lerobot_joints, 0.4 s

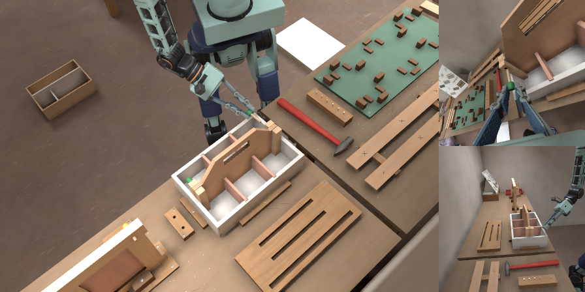R joints 54 45 1 139 -101 -52 -144, 347 -52 134, 51 63 -59, 35 -78 -53, 16. Torso joints 427. Base. Camera 1050 -235 1092, -53 6 -84, 27 96 -10
{"j1.pos": 54.0, "j2.pos": 45.3, "j3.pos": 1.4, "j4.pos": 139.1, "j5.pos": -101.1, "j6.pos": -52.0, "j7.pos": -144.2, "grip.pos": 11, "t1.pos": 426.8, "forward.pos": 0.0, "left.pos": 0.0, "turn_left.pos": 0.0}

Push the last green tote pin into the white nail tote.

{"j1.pos": 53.7, "j2.pos": 47.3, "j3.pos": 2.3, "j4.pos": 139.8, "j5.pos": -98.3, "j6.pos": -50.8, "j7.pos": -147.7, "grip.pos": 0, "t1.pos": 426.8, "forward.pos": 0.0, "left.pos": -0.1, "turn_left.pos": 0.0}
